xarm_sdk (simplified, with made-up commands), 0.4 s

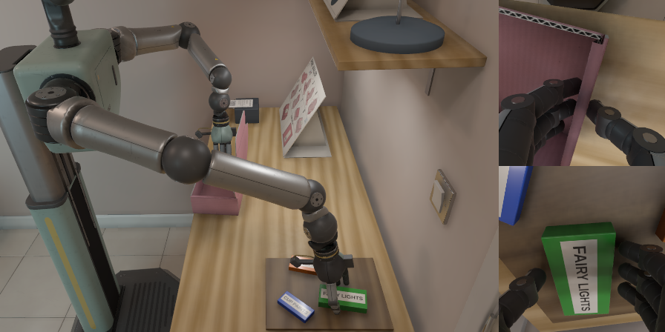R 710 -447 33, 23 -7 -97, 27 96 -1, 70, tips 0 -45 145, 23 43 147, 0 43 146, -23 43 146. L 436 167 56, -1 -17 -99, 3 98 -17, 5, tips 0 12 145, 23 -8 147, 0 -11 147, -23 -24 146. Base. Camera 471 -1100 903, 4 82 -57, 100 -7 -4
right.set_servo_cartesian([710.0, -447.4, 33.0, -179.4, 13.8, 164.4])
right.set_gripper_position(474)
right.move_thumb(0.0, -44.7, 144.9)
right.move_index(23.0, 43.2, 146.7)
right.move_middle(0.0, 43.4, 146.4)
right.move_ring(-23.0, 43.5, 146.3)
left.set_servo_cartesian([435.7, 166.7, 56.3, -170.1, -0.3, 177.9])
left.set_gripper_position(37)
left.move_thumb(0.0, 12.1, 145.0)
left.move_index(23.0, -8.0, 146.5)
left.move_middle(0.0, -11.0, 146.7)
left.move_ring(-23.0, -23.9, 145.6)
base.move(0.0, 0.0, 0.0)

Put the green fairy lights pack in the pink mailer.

right.set_servo_cartesian([709.8, -447.8, 33.0, -179.4, 13.8, 164.4])
right.set_gripper_position(408)
right.move_thumb(0.0, -40.2, 144.9)
right.move_index(23.0, 38.1, 146.7)
right.move_middle(0.0, 38.9, 146.4)
right.move_ring(-23.0, 39.0, 146.3)
left.set_servo_cartesian([435.9, 166.5, 56.4, -170.1, -0.3, 177.9])
left.set_gripper_position(0)
left.move_thumb(0.0, 5.1, 142.5)
left.move_index(23.0, -4.8, 145.4)
left.move_middle(0.0, -3.0, 143.7)
left.move_ring(-23.0, -24.1, 145.5)
base.move(-0.1, 0.1, 0.0)
